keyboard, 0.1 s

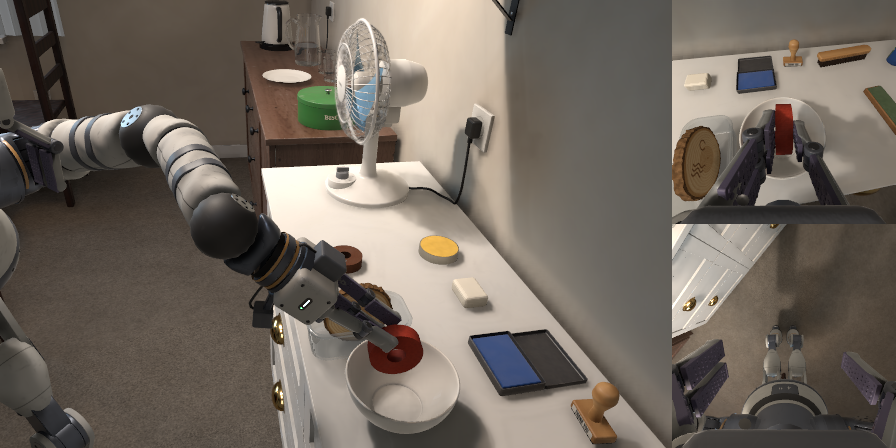R -353 280 461, 0 100 0, -54 0 -84, 120. L 77 423 451, 78 63 4, 6 -1 -100, 19. Camera 1371, 3 52 85, 100 -5 0

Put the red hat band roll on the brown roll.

L> a1 r4 w8 i2 x19
